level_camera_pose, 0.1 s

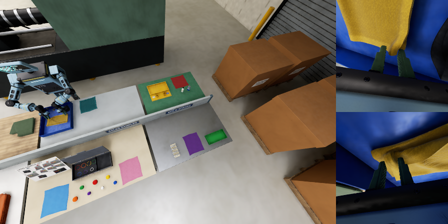R -1850 1786 711, 5 89 -45, 99 2 16, 25. L -1605 1783 798, 27 89 -36, -8 40 91, 25. Base. Camera 1829, 5 90 44, 100 -6 0
R037946428505589455599502516025 L099946450527589464492540591025 B500500500

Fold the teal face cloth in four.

R037946428505590456599502516025 L099945450527590464491539592025
